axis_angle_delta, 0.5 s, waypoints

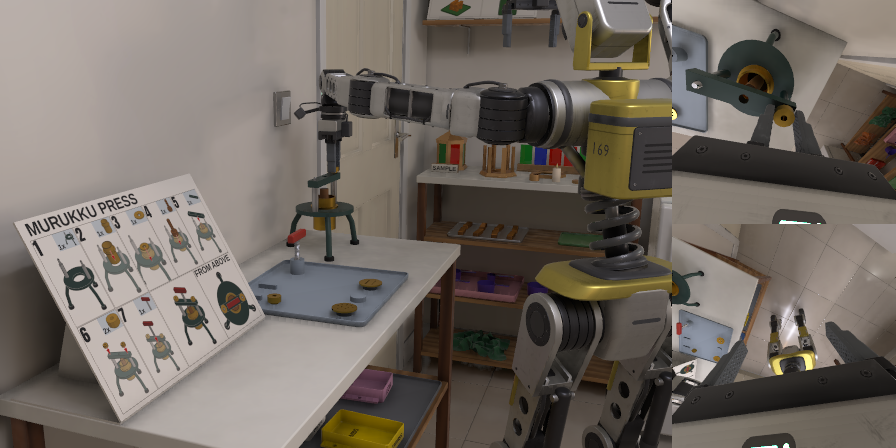R 401 -44 504, 0 0 -100, 0 -100 0, 110. L 584 382 202, 0 0 -100, 84 -53 0, 27. Base. Camera -1138 888 486, 93 -28 -23, -29 -96 0

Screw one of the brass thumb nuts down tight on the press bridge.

right position: 0.0 0.0 0.0
left position: 0.0 0.0 0.1; rotation: 0.00 0.00 -1.00 40.9; gripper: 1.4
base: 0.0 0.0 0.0
